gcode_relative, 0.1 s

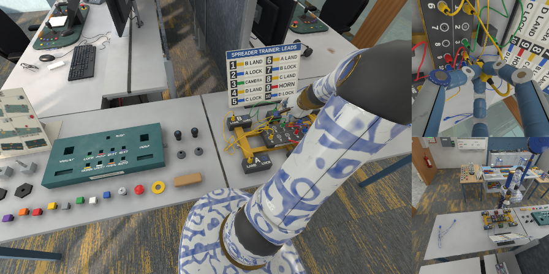R 449 -321 1023, 49 -21 -85, 77 -35 53, 6, tips 0 -7 145, 11 5 146, -12 6 145. Base. Camera 11 134 1585, 56 -13 -81, -23 -97 0

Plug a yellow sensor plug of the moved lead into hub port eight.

G91 G1 X-1.9 Y-12.2 Z-10.8 A-0.6 B-1.2 C0.0 S0.0
